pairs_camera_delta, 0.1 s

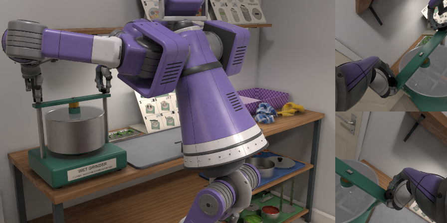R -255 -91 1508, 0 97 25, -63 -20 75, 25, tips 12 26 124, 23 66 125, 6 65 124, -10 42 56. L -465 -47 1343, 1 97 25, 37 23 -90, 25, tips 14 -28 124, 24 -67 125, 6 -68 125, -10 -42 56. Base. Camera 610, 0 -97 -26

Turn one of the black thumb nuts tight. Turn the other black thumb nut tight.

R: position x=-3 y=-1 z=-1 rotation rx=+0.1 ry=+20.8 rz=+5.5 grip=-15 thumb thumb_x=+7 thumb_y=+16 thumb_z=-4 index index_x=-1 index_y=-5 index_z=-2 middle middle_x=+0 middle_y=-2 middle_z=-1 ring ring_x=-1 ring_y=+1 ring_z=-1 | L: position x=+0 y=-1 z=+1 rotation rx=+0.1 ry=+20.8 rz=+5.5 grip=-15 thumb thumb_x=+3 thumb_y=-15 thumb_z=-5 index index_x=-1 index_y=+8 index_z=-2 middle middle_x=+0 middle_y=+7 middle_z=-3 ring ring_x=-1 ring_y=+0 ring_z=+0 | base forward=+0 left=+0 turn_left=+0.0
